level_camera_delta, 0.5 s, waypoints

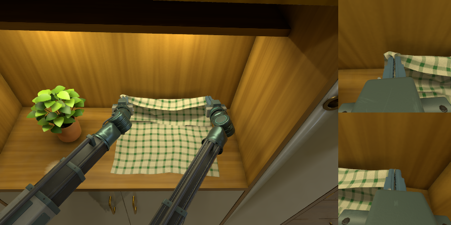R 210 785 732, -8 39 92, 100 -1 9, 2. L -163 802 728, -8 46 89, 100 0 9, 3. Camera 1803, 3 77 63, 100 -4 0

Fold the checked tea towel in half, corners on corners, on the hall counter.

R500540500502500500498 L501541500502500500497
